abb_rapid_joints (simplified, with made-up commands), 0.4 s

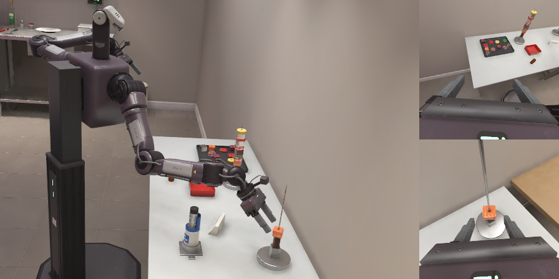R joints -9 40 72 68 -40 -49 -145, 268 -870 140, 35 -61 -71, -86 -51 1, 66. L joints 72 115 -54 130 -50 38 -99, 397 307 374, 47 -57 -67, -78 -63 0, 110. Torso joints 756. Base. Camera -775 -1714 950, 61 70 -37, 78 -62 10
T_ROB_R: MoveAbsJ [-8.6,40.1,72.4,68.4,-39.9,-49.2,-144.7], v10, fine, tool0;
T_ROB_R: g_MoveTo 65.9;
T_ROB_L: MoveAbsJ [72.4,114.7,-53.5,130.0,-50.5,38.0,-99.5], v10, fine, tool0;
T_ROB_L: g_MoveTo 110.0;
Set_torso [755.6];
Set_base [0.0,0.0,0.0];

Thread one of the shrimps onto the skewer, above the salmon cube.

T_ROB_R: MoveAbsJ [-11.0,27.3,71.5,94.4,-44.3,-62.3,-137.8], v300, fine, tool0;
T_ROB_L: MoveAbsJ [72.4,114.5,-53.3,129.9,-50.7,38.0,-99.4], v10, fine, tool0;
Set_torso [754.5];
